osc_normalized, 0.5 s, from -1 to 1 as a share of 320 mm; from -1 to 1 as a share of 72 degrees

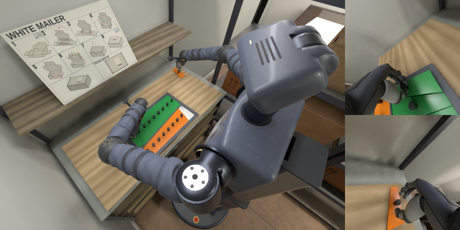R 668 -520 55, 0 0 -100, 71 -71 0, 34, tips 15 22 124, 23 72 125, 6 71 126, -10 40 66, -22 39 59. L 520 137 60, 0 0 -100, 5 -100 0, 6, tips 15 -34 124, 24 -57 125, 6 -54 125, -10 -43 56, -22 -42 51. Base. Camera 82 324 889, 34 -45 -83, -78 -62 1

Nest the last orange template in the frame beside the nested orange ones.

[0.002, 0.000, -0.069, 0.000, 0.000, 0.000, 0.65, 0.001, 0.013, 0.001, 0.000, -0.019, 0.000, 0.000, -0.023, 0.000, 0.000, 0.000, 0.000, 0.000, 0.000, 0.000, -0.003, 0.004, -0.035, 0.010, 0.038, 0.015, 1.00, -0.001, 0.006, 0.003, 0.000, 0.000, 0.000, 0.000, 0.000, 0.000, 0.000, 0.000, 0.000, 0.000, 0.000, 0.000, 0.000, 0.000, 0.000]
